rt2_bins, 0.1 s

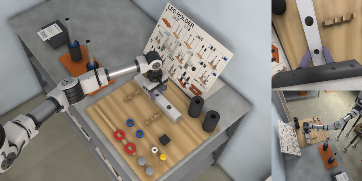R 921 -65 823, -1 -17 -98, -100 7 0, 38. Camera 324 -583 2039, 37 41 -83, 74 -67 0

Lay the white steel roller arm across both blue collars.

0 128 128 128 128 128 128 192
